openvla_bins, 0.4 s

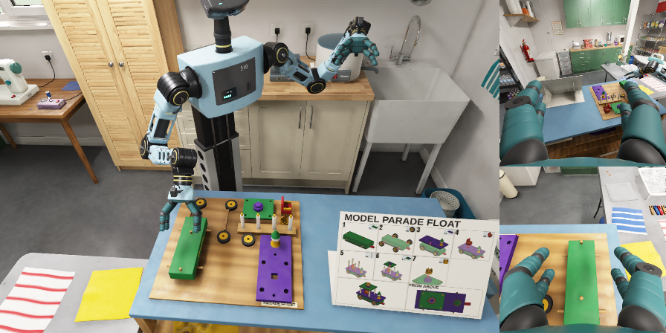R -221 193 967, -4 100 -6, -100 -3 9, 91, tips 19 -55 132, 19 53 132, -19 52 132, -19 -53 132. L 384 -391 1090, -26 76 -59, -95 -11 29, 112, tips 19 66 131, 19 -66 131, -19 -66 131, -19 66 131. Base. Camera 945, -4 -75 -66

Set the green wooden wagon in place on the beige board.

129 160 156 128 128 128 224 128 128 128 128 128 128 128 128 128 128 128 128 128 128 128 128 128 128 255 128 128 128 128 128 128 128 128 128 128 128 128 128 128 128
